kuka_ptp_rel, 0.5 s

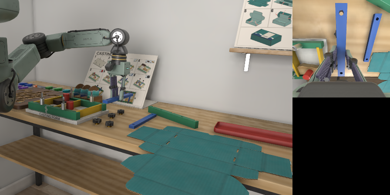R joints -33 112 78 102 -115 -97 -73, 656 -180 949, -1 0 -100, 0 -100 0, 23. Torso joints 577. Base. Camera -202 -747 1173, 87 44 -22, 46 -89 6

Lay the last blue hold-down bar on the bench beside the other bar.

PTP_REL {A1 9.70, A2 -4.18, A3 8.23, A4 -4.27, A5 5.94, A6 5.22, A7 -2.53}
GRIP(0.0)
